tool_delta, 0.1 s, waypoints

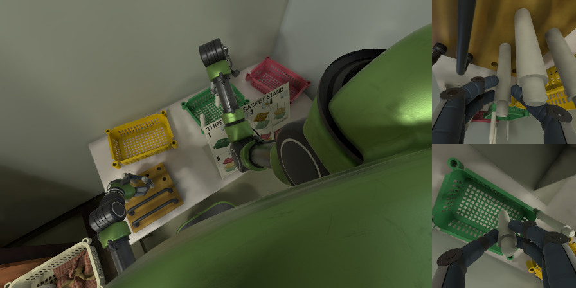R 10 675 569, -1 100 -9, -31 -9 -95, 11, tips 0 -13 143, 12 14 145, -12 15 146. L -295 790 190, 36 81 47, -79 0 61, 17, tips 0 18 145, 12 -16 147, -12 -17 147. Base. Camera 905, 0 91 41, 100 0 0

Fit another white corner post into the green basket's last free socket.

R552454503502500501489t500526486i500476489m500474487 L505500506500500500483t500486493i500511495m500511496 B500500500
